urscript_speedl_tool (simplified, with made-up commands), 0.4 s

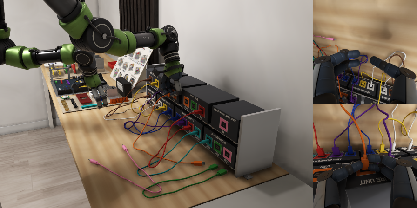R 57 383 1090, -5 99 16, -49 -16 86, 9, tips 0 -12 126, 12 14 131, -12 13 130. L -219 422 1066, 29 95 -14, -36 24 90, 20, tips 0 19 129, 12 -18 131, -12 -18 131. Base. Camera 1305, 0 36 93, 100 0 0

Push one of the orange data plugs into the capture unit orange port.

right: speedl(in_tool([0.035, 0.001, 0.008, 0.00, 0.00, 0.00]), a=5)
right: rq_move(255)
right: set_thumb([0.000, -0.007, 0.005])
right: set_index([0.000, 0.005, 0.003])
right: set_middle([0.000, 0.005, 0.003])
left: speedl(in_tool([0.000, 0.000, 0.000, 0.00, 0.00, 0.00]), a=5)
left: rq_move(214)
left: set_thumb([0.000, 0.000, 0.000])
left: set_index([0.000, 0.000, 0.000])
left: set_middle([0.000, 0.000, 0.000])
set_base([0.000, 0.000, 0.000])
